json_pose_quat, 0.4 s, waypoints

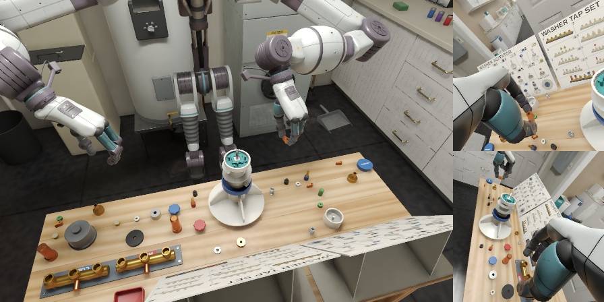R 527 -354 335, 0 1 -100, 53 85 1, 49, tips 21 23 153, 34 93 155, 9 93 155. L 518 178 264, 4 3 -100, -94 -33 -5, 7, tips 21 -39 153, 24 -78 154, 9 -56 78. Camera 1079 -138 835, -68 15 -72, 23 97 -2
{"right": {"position": [0.527, -0.354, 0.335], "rotation": [0.002, -0.274, -0.962, -0.005], "gripper": 0.049, "thumb": [0.021, 0.023, 0.153], "index": [0.034, 0.093, 0.155], "middle": [0.009, 0.093, 0.155]}, "left": {"position": [0.518, 0.178, 0.264], "rotation": [0.023, -0.817, 0.576, -0.011], "gripper": 0.007, "thumb": [0.021, -0.039, 0.153], "index": [0.024, -0.078, 0.154], "middle": [0.009, -0.056, 0.078]}}

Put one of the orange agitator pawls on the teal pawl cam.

{"right": {"rotation": [0.002, -0.273, -0.962, -0.006], "gripper": 0.050}, "left": {"position": [0.554, 0.032, 0.316], "rotation": [0.016, -0.660, 0.751, -0.018], "gripper": 0.000, "thumb": [0.023, -0.054, 0.149], "index": [0.026, -0.064, 0.150]}}
